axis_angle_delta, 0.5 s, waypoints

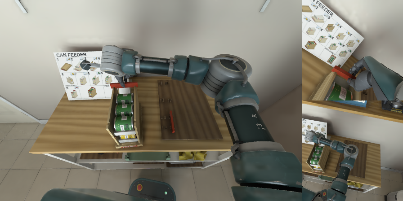R 517 214 1058, 2 1 -100, 98 19 2, 6, tips 15 35 124, 24 55 126, 7 56 125, -10 43 56, -22 42 51. Base. Head 9 52. Camera 129 12 1449, 61 10 -79, 16 -99 0

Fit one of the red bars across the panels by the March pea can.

position: 0.0 0.0 -0.7; rotation: -0.21 -0.13 0.97 0.2; gripper: 0.0; thumb: 0.6 3.2 -1.5; index: -0.4 -1.9 -0.9; middle: -0.1 -1.3 -0.7; ring: 0.0 -0.1 0.0; little: 0.1 -0.1 0.0
base: 0.0 0.0 0.0
